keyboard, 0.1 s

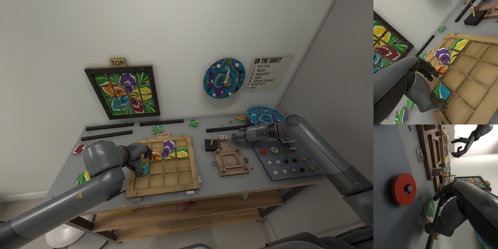R 274 525 467, -25 72 65, -96 -9 -26, 56, tips 16 11 124, 27 87 125, 6 81 124, -13 41 60. L -168 490 287, -1 100 -1, -22 -1 -97, 59, tips 17 -9 124, 27 -84 125, 6 -84 124, -13 -40 67. Base. Camera 547, 0 69 72, 100 0 0

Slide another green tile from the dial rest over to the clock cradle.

R> r2 k3 q1 l1 z5 index 0 -4 0 ring 0 -1 2 L> a23 w7 e4
